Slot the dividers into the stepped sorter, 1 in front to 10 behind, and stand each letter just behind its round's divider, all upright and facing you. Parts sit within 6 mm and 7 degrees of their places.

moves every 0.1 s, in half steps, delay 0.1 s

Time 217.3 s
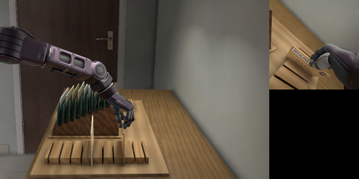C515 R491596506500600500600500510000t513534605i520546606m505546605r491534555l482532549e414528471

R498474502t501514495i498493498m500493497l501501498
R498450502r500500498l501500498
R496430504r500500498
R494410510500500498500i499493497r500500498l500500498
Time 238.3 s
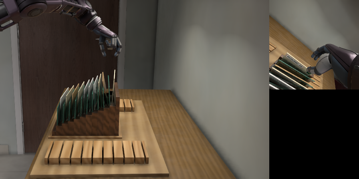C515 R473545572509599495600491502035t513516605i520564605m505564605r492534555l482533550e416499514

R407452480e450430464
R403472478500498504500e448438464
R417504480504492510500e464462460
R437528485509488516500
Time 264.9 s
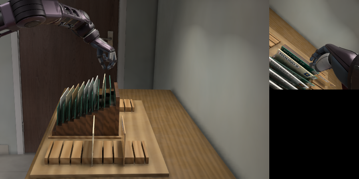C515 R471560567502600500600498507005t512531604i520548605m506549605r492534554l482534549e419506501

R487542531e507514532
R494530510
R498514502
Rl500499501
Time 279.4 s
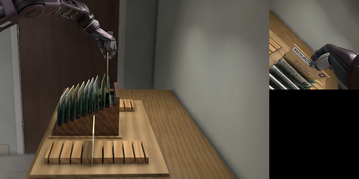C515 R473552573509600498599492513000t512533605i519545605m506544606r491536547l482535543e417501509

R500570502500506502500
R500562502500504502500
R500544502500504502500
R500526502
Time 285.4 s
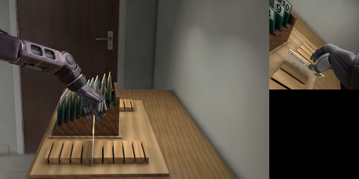C515 R468589504500600500600500509013t512527605i520552605m506552605r492534556l482533550e401524454

R496514502
R496524502
R498528502t500506500i500495500m500494500
R498524502
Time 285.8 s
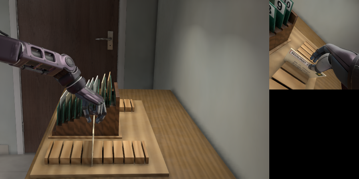C515 R467592504500600500600500509013t512527605i520552605m506552605r492534556l482533550e401525454

R496514502i500495500m500494500
Rt500505500i500494500m500494500
Rt500505500i500495500
R496498500t501503499i500499499m500498499
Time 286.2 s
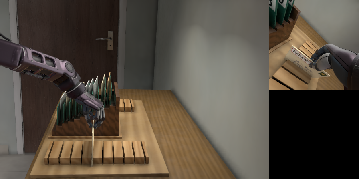C515 R467596504500600500600500509001t512532605i520546606m506546606r492534556l482533550e402527455

Rt501508496i499498498m499497497r500500499l500500499
Rt502513494i498496497m499495496r500500497l500500498
R498498502t502513495m499494497l501500498
R498488502l501501498
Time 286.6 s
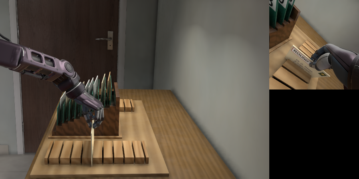C515 R467596504500600500600500509000t512533604i520545605m505545605r492534555l482533549e401527454

R498474502t501511496m499494497r500500498l501501498
R498450504r500500498
R498428506r500500498l500500498
R499408514e490454502
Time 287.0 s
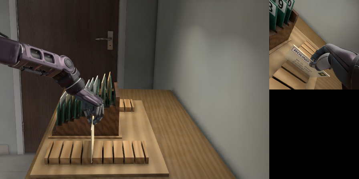C515 R467590504500600500600500509000t512534604i519545605m505545605r492534552l483534546e400525454

R499396524500498498500r500500498l500500498
R502392534498498496500
R502392542498498496500
R504398552498498496500r500501498l500501499
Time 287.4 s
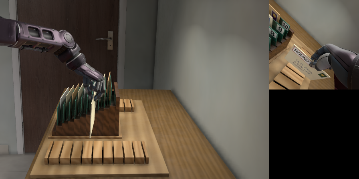C515 R467573507501600500599499510000t512534604i519546605m504545605r492534550l482534545e399515455

R505402560500500496500
R507408568500500496500e516446551
R509414576
R512424586
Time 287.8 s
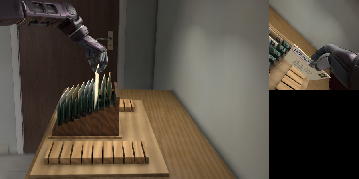C515 R469550519504600499599496511000t512534604i519546605m504545605r492535548l482535543e402505464

R514434591
R514446597
R517456603
R517466609
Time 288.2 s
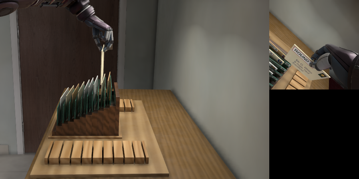C515 R472536538505600499599496511000t512534604i519546605m504545605r492535548l482535543e407497480

R519480609e519478607
R519496611e513482612
R519510607t500511496m500494497r500501499l500500499e513502608
R516532585
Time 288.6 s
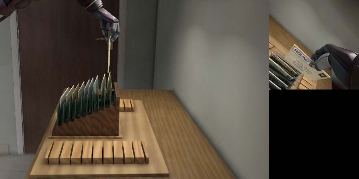C515 R475531557504600498599496511000t512534604i519546605m504545605r492535548l482535543e412493502

R513548559500500498500
R507544530
R500530510
R496514502
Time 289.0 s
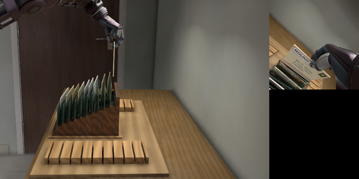C515 R479540574505600498599495511000t512534604i519546605m504545605r492535547l482535542e415497515

R496504500
hold
hold
hold
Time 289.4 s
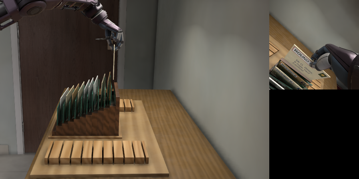C515 R479542574505600498599495511000t512534604i519546605m504545605r492535547l482535542e415498515

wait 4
R494502500500496498500
R494508502502494498500
R496514500502496500500
R498520502
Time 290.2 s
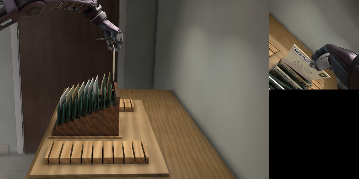C515 R478542573506600499599494513000t512534604i519546605m504545605r492535547l482535542e415498513

R498536502498500502500
R498552502498502502500
R500566502500504504500
R500572502500504504500
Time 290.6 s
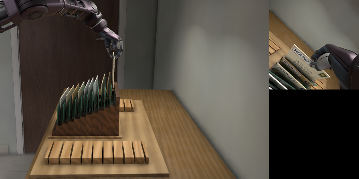C515 R479551573504600499599496513000t512534604i519546605m504545605r492535547l482535542e417501513

R500570502
R500560500500502502500
R498542500500502502500
R498526500
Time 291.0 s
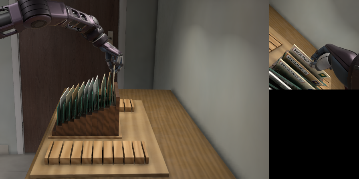C515 R479565573502600499599498511000t512534604i519546605m504545605r492535547l482535542e420507514

R498510502t499511496i500496499m500493496r499501500
R498502502
hold
hold
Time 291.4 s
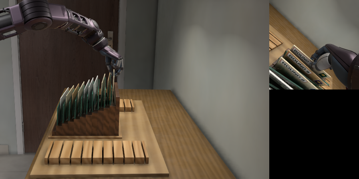C515 R479568573502600499599499510000t511534604i520546605m505545605r491536547l482535542e420509514

R500500502502502502500
R502502502504504504500
R502504502
R498506500t500508497i499497499m500495498
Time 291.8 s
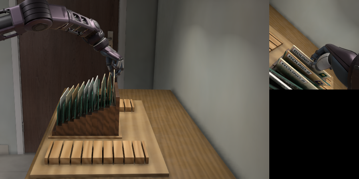C515 R480568574500600501600500509000t511534604i520545605m505545605r491536547l482535542e421510514

Rt500503499i500499500m500498499
Rt500499500i500501500m500501500
Rt500497500i500503500m500503500
Rt500497500i500503500m500503500
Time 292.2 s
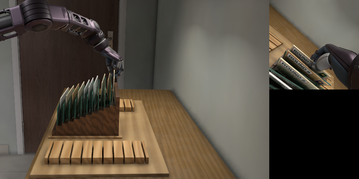C515 R479569573500600501600500509001t511532604i520546605m505546605r491536547l482535542e421510514

Ri500503500
R498498502m500502500r500499502l500499502
Rt501499500r500498503l500498504
Rt501499500r500498506l500499503
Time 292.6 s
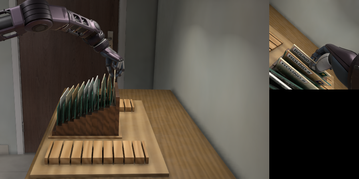C515 R480569573500600501600500509006t511530604i520549605m505548605r491536547l482535543e421510514

Rm500501500r500500504l501499505
Rr500500502
Rr500500502
hold
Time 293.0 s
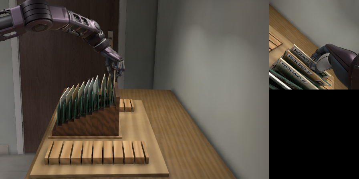C515 R480569574500600501600500509008t512529604i520550605m505550605r491534553l482533549e421510514

Rr500500502l500500501
R500498502
R500492502
R498482502r500499501
R498470500
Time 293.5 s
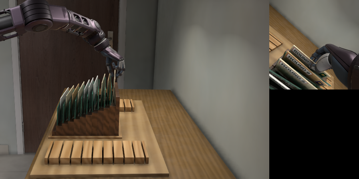C515 R480568574500600501600500509008t512529604i520550605m505550605r491534555l482533550e421510515

R496460500
R490442498
R480426499t500493500i500506500m500506500
R464418494t500484500i500516500m500516500
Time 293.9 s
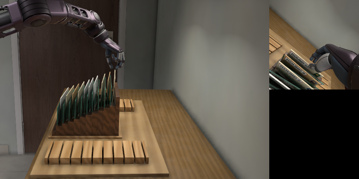C515 R479558573500600501600500509008t512529604i520550605m505550605r491533556l482533550e419507514

R446416490
R431420487
R423430485
R415450484e456438464
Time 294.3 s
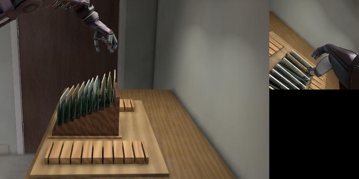C515 R468542571500600501600500509038t512514604i520565605m505565605r491533556l482533550e414496508

R409472482e452442466
R419502484e467462469
R439528489498498502500e485486479
R466534494
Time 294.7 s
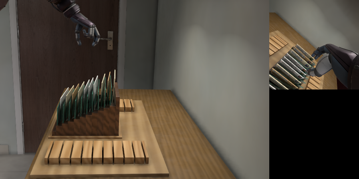C515 R451538567501600501600499509040t512513604i520566605m505566605r491533556l482533550e406485501

R484526499
R494514502
hold
hold
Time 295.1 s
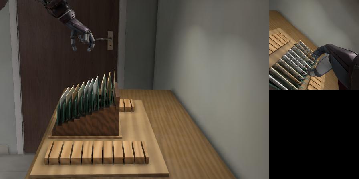C515 R448543566500600500600500509040t512513604i520566605m505566605r491533556l482533550e405485499

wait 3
R500500502
hold
hold
R498500504
hold
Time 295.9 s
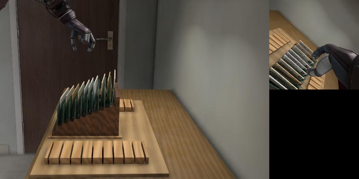C515 R448543566500600500600500510040t512513604i520566605m505566605r491533556l482533550e406486499

R498500502
hold
hold
hold
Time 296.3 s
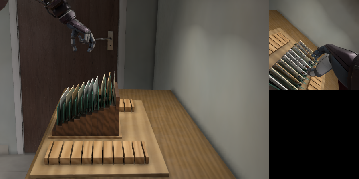C515 R448543566500600500600500510040t512513604i520566605m505566605r491533556l482533550e406486500

hold
hold
hold
hold
